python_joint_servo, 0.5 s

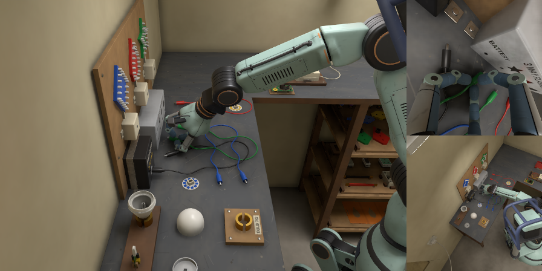R joints -31 10 96 -26 28 89, 568 272 859, 55 18 -82, 66 -70 29, 13, tips 0 -15 133, 13 8 132, -12 7 133. Torso joints 24. Base. Camera 11 797 1452, 52 -60 -60, -76 -65 0
arm.servo_j([-0.532, 0.174, 1.683, -0.462, 0.496, 1.555])
arm.gripper.move(0.013)
arm.move_thumb(0.000, -0.015, 0.133)
arm.move_index(0.013, 0.008, 0.132)
arm.move_middle(-0.012, 0.007, 0.133)
torso.move(0.024)
base.move(0.000, 0.000, 0.000)

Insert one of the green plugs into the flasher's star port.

arm.servo_j([-0.530, 0.178, 1.688, -0.466, 0.488, 1.558])
arm.gripper.move(0.000)
arm.move_thumb(0.000, -0.009, 0.131)
arm.move_index(0.007, 0.003, 0.130)
arm.move_middle(-0.004, 0.003, 0.129)
